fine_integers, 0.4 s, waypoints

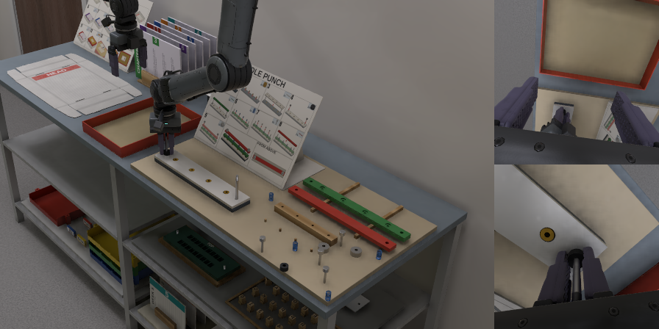R 30 92 57, 0 0 -100, -79 62 0, 20. L 40 291 266, 0 0 -100, 100 0 0, 94. Base. Camera -1023 -1422 1145, 58 62 -53, 74 -67 2
3042,9180,5681,13746,-28218,-25,1967,4037,29088,26579,22211,22181,9,9400,0,0,0

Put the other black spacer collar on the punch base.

2988,9082,5930,13684,-28248,-26,3067,4036,29092,26580,22212,22182,10,9400,3,8,5
